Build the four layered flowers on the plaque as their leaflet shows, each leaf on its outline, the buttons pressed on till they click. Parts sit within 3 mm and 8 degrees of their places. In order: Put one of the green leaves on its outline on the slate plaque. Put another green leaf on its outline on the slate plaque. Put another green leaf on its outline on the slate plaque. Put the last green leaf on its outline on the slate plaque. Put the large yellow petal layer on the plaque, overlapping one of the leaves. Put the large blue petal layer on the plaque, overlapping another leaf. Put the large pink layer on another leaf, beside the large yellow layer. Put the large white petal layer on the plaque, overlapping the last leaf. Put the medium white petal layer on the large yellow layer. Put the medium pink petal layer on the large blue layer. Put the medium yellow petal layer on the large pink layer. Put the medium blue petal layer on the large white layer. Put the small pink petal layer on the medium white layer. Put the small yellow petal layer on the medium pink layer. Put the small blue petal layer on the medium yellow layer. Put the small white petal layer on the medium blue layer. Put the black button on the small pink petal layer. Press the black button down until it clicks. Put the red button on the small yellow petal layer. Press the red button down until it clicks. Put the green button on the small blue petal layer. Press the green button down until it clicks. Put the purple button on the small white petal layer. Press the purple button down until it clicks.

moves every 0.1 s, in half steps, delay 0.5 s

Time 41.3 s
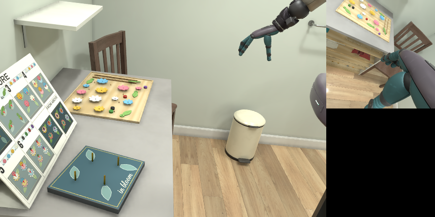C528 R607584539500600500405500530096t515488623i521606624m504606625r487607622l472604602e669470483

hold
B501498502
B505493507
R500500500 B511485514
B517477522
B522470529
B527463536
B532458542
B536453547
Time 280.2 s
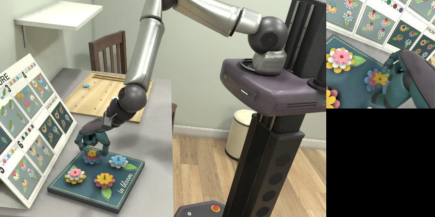C528 R461642423501600492404503529013t517527607i517565608m506544566r490542559l478541553e502529484

Rt500499500m500500505r500499504l501497503
Rm500499505r500499504l501498503
Rm500500504r500499503l501499503
Rr500499503l500500502
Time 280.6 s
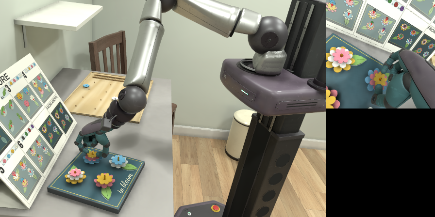C528 R461643423501600492404503529018t517524607i517568608m506544566r490542559l478541553e502530484

Rl500500502
Rl500500502
hold
hold
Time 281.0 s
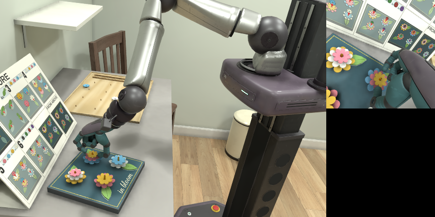C528 R461643423501600492404503529022t517521607i517572608m506543573r490541564l479539557e502530484

R501484502
R501470504
R495456526500502500500
R488452554500504500500
R479460588502506499500e529458561
R471470617502508499500e534466575
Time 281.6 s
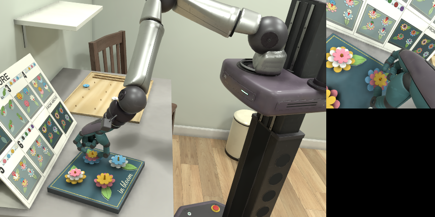C528 R461642423501600492404503529022t517521607i517573608m506544574r490540566l479539559e502529484

R467484633502508499500e538474579
R465492642503510500500e538480577
R466504644503510500500e536488571
R466510644503510500500e534494565
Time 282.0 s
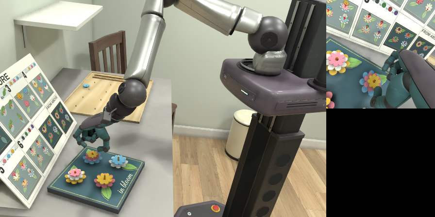C528 R459636429500600493405503531022t517521607i517573608m506544574r490540566l479539559e505523489

R466514644503510500500e533502563
R464514645503510500500
R465512642503510500500
R465512642503512500500
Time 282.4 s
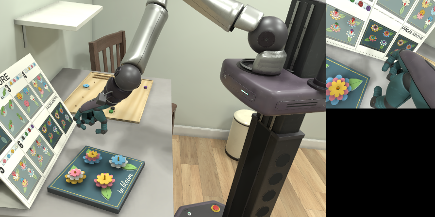C528 R454634450501600494407503536022t517521607i517573608m506544574r490540566l479539559e511519501

R465512642501512502500e525510543
R466512644501512502500e523514540
R466512644503510500500e521518537
R466510644503510500500e516520531
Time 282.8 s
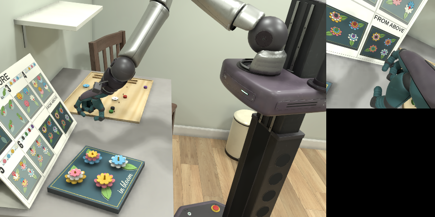C528 R448636470500600495408502540022t517521607i517573608m506544574r490540566l479539559e515519510

R465510642503512500500e512524526
R465510642504512502500e510526523
R465510642504512502500e506534521
R465512642503510500500e506540521
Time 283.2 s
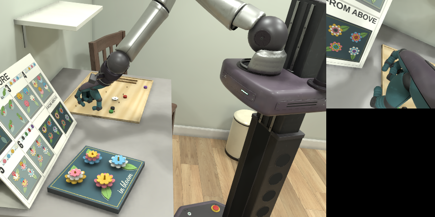C528 R442638492500600496411502545022t517521607i517573608m506544574r490540566l479539559e519521516

R465512642503510500500e507552525
R465510642503510500500e508562527
R465506642503510500500e511576532
R464502638503508500500
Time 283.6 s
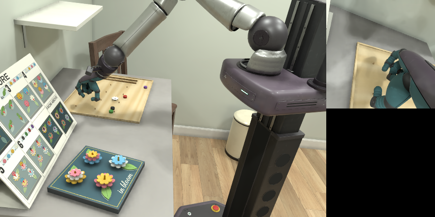C528 R437640514500600497414501551022t517521607i517573608m506544574r490540566l479539559e521525520

R469502629503508500500
R475504612503506500500
R482506586
R489506558501504502500
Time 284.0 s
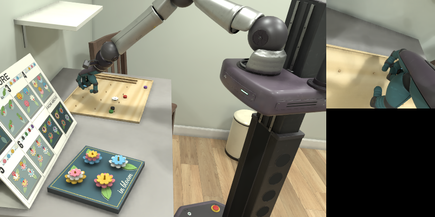C528 R431643536500600498417501555022t517521607i517573608m506544574r490540566l479539559e522534524

R496504531501502502500
R498502514
hold
hold
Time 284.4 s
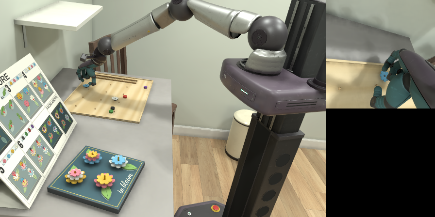C528 R425644558501600499419501559022t517521607i517573608m506544574r490540566l479539559e524547527

hold
hold
hold
R503498498
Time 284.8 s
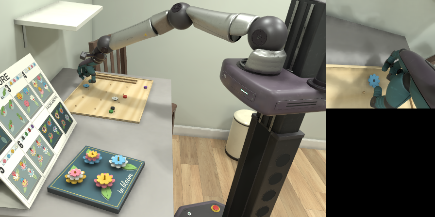C528 R424644562500600500420500560022t517521607i517573608m506544574r490540566l479539559e524551527

R505496496
hold
R503496498
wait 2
R502508499
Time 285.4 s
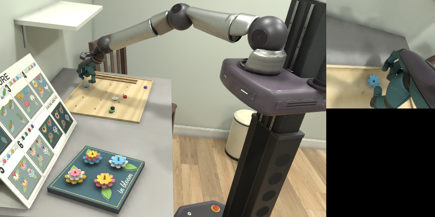C528 R424644562500600500420500560022t517521607i517573608m506544574r490540566l479539559e524551527

R502520499
R502530499
R502534499
R502528499
R502520499
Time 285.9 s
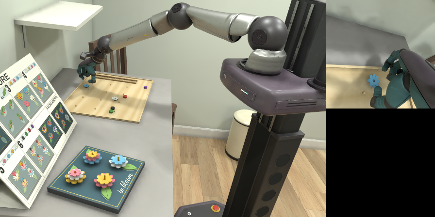C528 R424644562500600500420500560022t517521607i517573608m506544574r490540566l479539559e524551527

hold
hold
hold
Rt501505500i501495500
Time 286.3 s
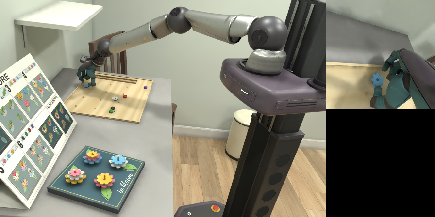C528 R424650562500600500420500560022t517521607i517573608m506544574r490540566l479539559e523556526

hold
Ri501495500
Ri500495500
Rt500501500i500495500
Rt500502500i501495500
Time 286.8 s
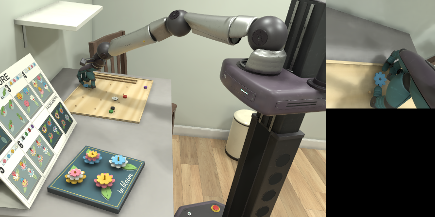C528 R424651562500600500420500560022t517521607i517572608m506544574r490540566l479539559e523557525

Rt499500499i500498499
Rt500502498i501497498m500500498r500500498l500500499
R503500498m500500497r500500497l501500497
Rt501505498i501495498m500500497
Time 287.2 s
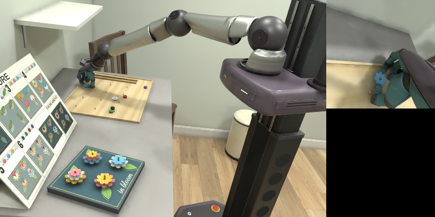C528 R424651562500600500420500560014t518526607i517566608m506544574r490540566l479539559e522557525

Rt500504499m500500497r500500497
Rm500500497l500501498
Rr500501498
hold
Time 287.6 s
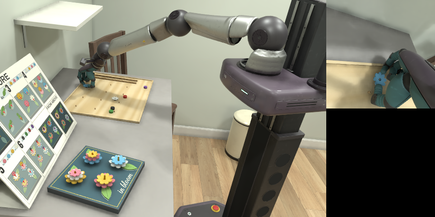C528 R424651562500600500420500560013t517526606i518565608m506544573r490540565l478539559e523557525

Rr500501499
hold
hold
R502484499
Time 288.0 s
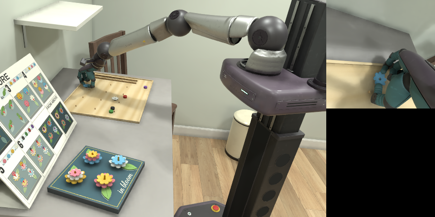C528 R424651562500600500420500560013t518527607i518565608m506544569r490540562l479540556e523557525

R504470495
R510456470
R521452439500496500500m500500499
R532460403500494500500m500500498r500501498l500500499
R542472380500492500500
R547482364500492500500m500500498r500501498l500501498
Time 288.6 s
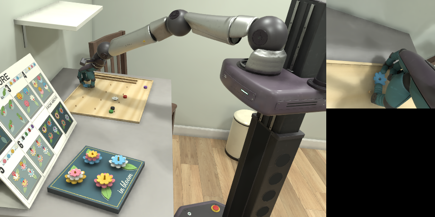C528 R424650561500600500420500560013t518527607i518565608m506544569r490541561l479540555e523556526

R551488359500492500500
R551488356499492498500
R550488354499492498500
R549488355499492498500m500500501l501500501e491450469
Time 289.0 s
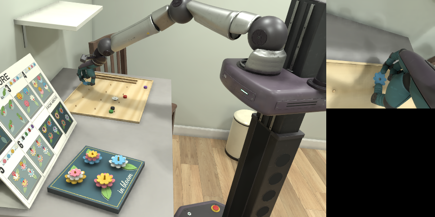C528 R427643550500600500418500558013t518527607i518565608m506544567r490542559l478540554e523540526

R549488355499492498500r500499501e493462475
R547488354500490500500l500499501e492470476
R547486354498490501500e489474473
R546488355500490500500i500495499m500500499r500500499e484480469
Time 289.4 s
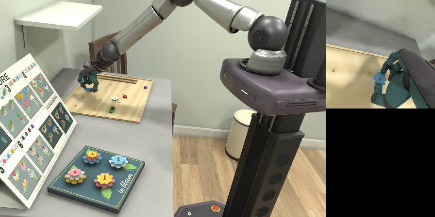C528 R435641525500600501415500553013t518527607i518565608m506544566r490542558l478541553e520526520

R546488355500490500500l500500499e481484464
R546488355500490500500r500501499e477488460
R547486354500490500500i501495498e475488454
R547484354499490498500e473488448
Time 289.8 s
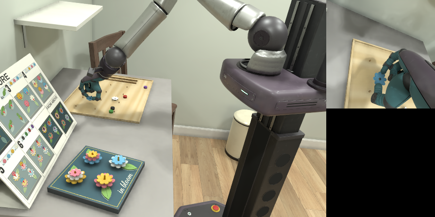C528 R442640502500600500413500549013t518527607i518565608m506544567r490541559l478540554e519520516

R547482357499490498500e472488443
R547476357499490498500e473490441
R547474359500490500500e473492438
R547478359500490500500e470498430
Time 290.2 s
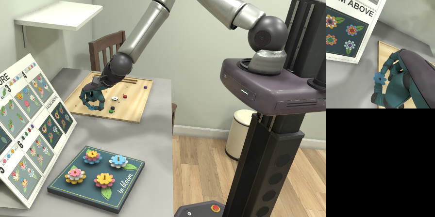C528 R449638480500600500410500545012t518527607i517565609m506544566r490542558l478540553e516518510

R547486357500490500500e466506425
R549494355500490500500e464514419
R549498355500490500500e465520414
R549498355500490500500e468522409
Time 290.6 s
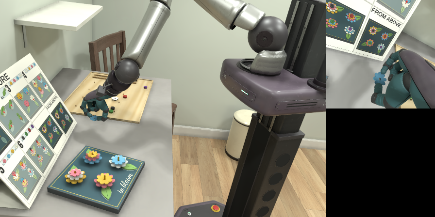C528 R456635458500600500408500540012t518527607i517565609m506544566r490542558l478540553e512517501

R547500357500490500500e470526405
R547500357499490498500
R545502358500492500500
R542506370500492500500
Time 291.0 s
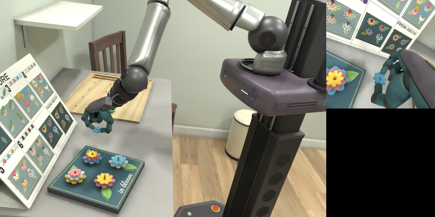C528 R462634438500600500406500535012t518527607i517565609m506544566r490542558l478540553e507518489

R538512388e488532414
R527516419500496500500e491532439
R519518448
R509512473498498501500
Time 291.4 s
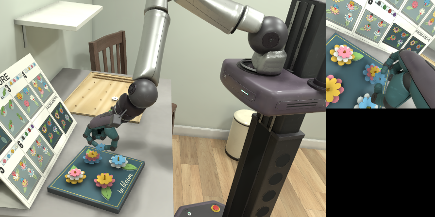C528 R470634413500600500405500530012t518527607i517565609m506544566r490542558l478540553e502521474

R506508488
hold
hold
hold
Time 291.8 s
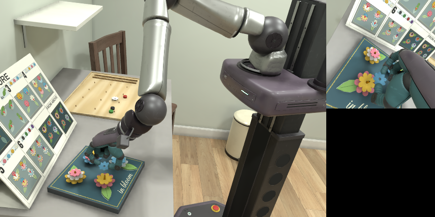C528 R474636401500600501404500528012t518527607i517565609m506544566r490542558l478540553e501526462

hold
hold
R501498504
hold
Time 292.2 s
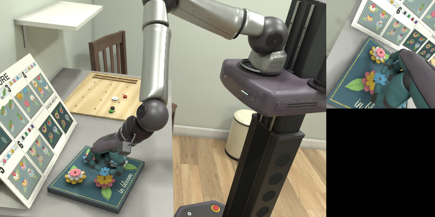C528 R475637399500600500404500527012t518527607i517565609m506544566r490542558l478540553e501528461

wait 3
R502500503496500501500
R501504504487500502500
R501506504484500505500
R501510504
R502510503
R501512502
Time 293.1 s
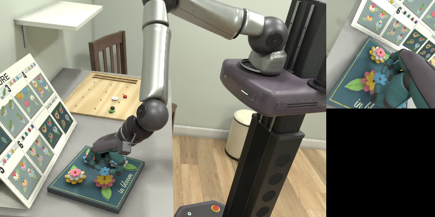C528 R475637399500600500404500527012t518527607i517565609m506544566r490542558l478540553e501527461

R501512502
R501514502
R501514502
R501512502
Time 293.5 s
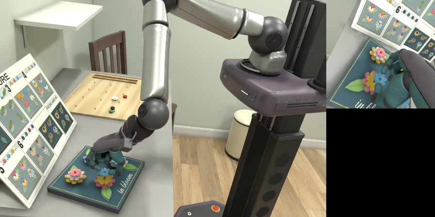C528 R474639399498600493404500527012t518527607i517565609m506544566r490542558l478540553e500528464

R501510502t500501499i500497499
Rt501500500i500499500
Rt500498500i500502500
Rt499495501i499505500
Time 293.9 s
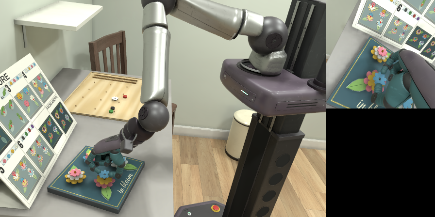C528 R474641399498600493404500527012t518527607i517565609m506544566r490542558l478540553e500530463

R501498502t498493500i499509499m500500502r500500502l500500502
Rt499496499i499506499m500500505r500499504
Rt500499499m500500506r500499505
Rm500500506r500499504l500500502
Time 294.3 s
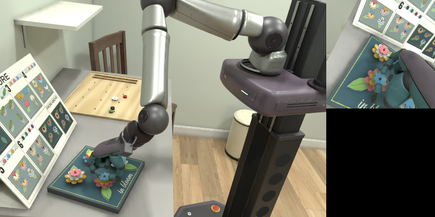C528 R474642399498600493404500527013t518526607i517565609m506544566r490542558l478540553e500531463

Ri500499500r500499503
Rr500500502
Rm500500501r500500502l500500502
hold
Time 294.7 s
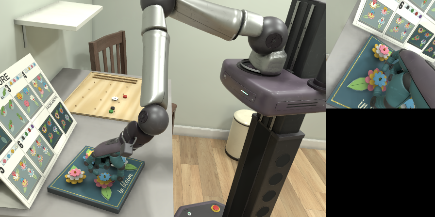C528 R474642399498600493404500527022t517521607i516573608m506544570r490541562l478540555e500531463

hold
R501484502l501499502
R500470507
R499456531500502500500
R495452564500506500500e511456557
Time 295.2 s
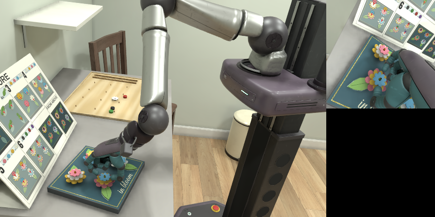C528 R474642399498600493404500527021t517521607i517572608m506544574r490541566l478540558e500531463

R492462602502508499500e514456582
R491472630502510499500e520456600
R490486646502512499500e524464602
R489492651502512499500e530466603
R490496653502514499500e534468602
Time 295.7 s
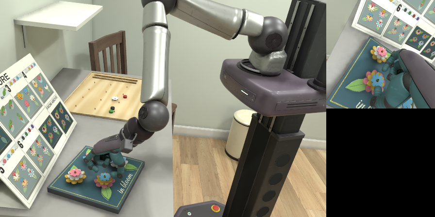C528 R474638401498600493404500528021t517522607i517572608m506544574r490541566l479539559e501526466

R490498653502514499500e538470597
R490500653502514499500e543472593
R490502653502514499500e545474589
R489508651503514498500e546482583
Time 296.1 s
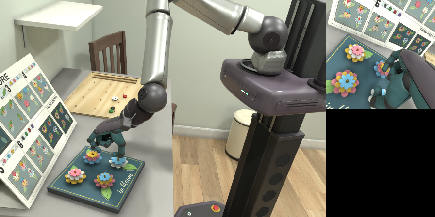C528 R472634420498600493406500533021t517522607i517572608m506544574r490541566l479539559e504520482

R489516651503514498500e544492577
R488526650504514499500e540502573
R489532648503514500500e538508569
R489530648503514500500e538506564
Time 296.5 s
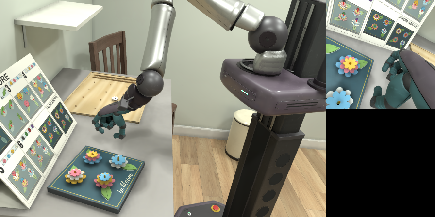C528 R470634444498600494408500540021t517522607i517572608m506544574r490541566l479539559e510515497

R491524650502514499500e541504561
R489518651502514499500e543502557
R490514653502514499500e543502553
R490514653502514499500e541502547
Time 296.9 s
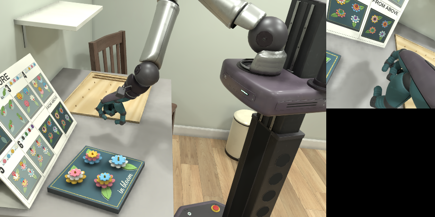C528 R468637470498600496412500547021t517522607i517572608m506544574r490541566l479539559e517515509

R489512651503514498500e537504542
R489508651502514499500
R489504648503512500500
R491504637503510500500
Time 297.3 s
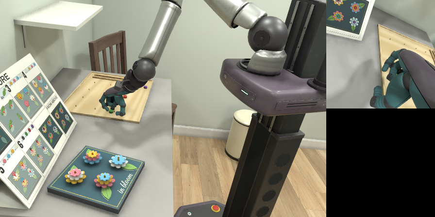C528 R466641494499600497416501554021t517522607i517572608m506544574r490541566l479539559e523515518

R493504620503508500500
R494506592502506499500e511510514
R497506562e507510512
R499504536500504500500
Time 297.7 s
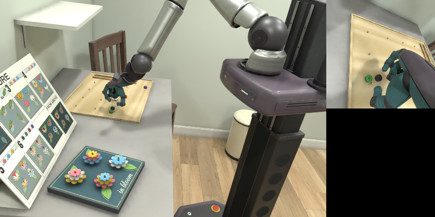C528 R464643517500600498420501560021t517522607i517572608m506544574r490541566l479539559e529516524

hold
hold
hold
hold
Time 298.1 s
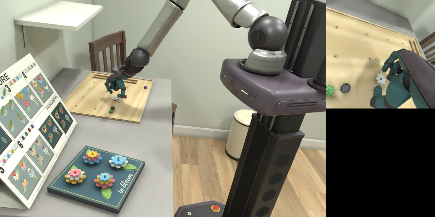C528 R462644534500600499422501563021t517522607i517572608m506544574r490541566l479539559e531517527

hold
hold
R502498496
hold
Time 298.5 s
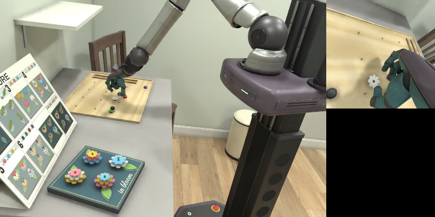C528 R462644536500600499423501564021t517522607i517572608m506544574r490541566l479539559e531517527

hold
R503508498503500500500
R503520498
R503530498
R503534498503498500500
R503528498
R503520498
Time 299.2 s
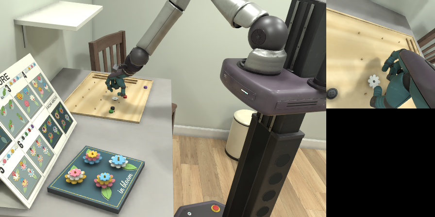C528 R462645536500600499423501564021t517522607i517572608m506544574r490541566l479539559e531517527

hold
hold
hold
Rt500505500i500495500
